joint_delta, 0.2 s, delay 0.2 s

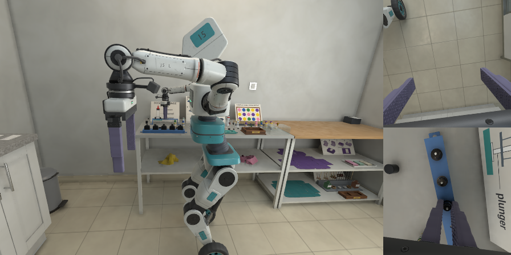R joints 36 98 -46 82 -82 81 6, 328 -639 71, 0 0 -100, -33 -94 0, 15. L joints -12 115 11 72 114 -95 -12, 386 600 244, 0 0 -100, 0 100 0, 128. Torso joints 319. Base. Camera 254 1079 469, -11 -96 -28, -99 10 4

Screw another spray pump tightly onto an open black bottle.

R506504515501499521501485 L500500500500500500500500
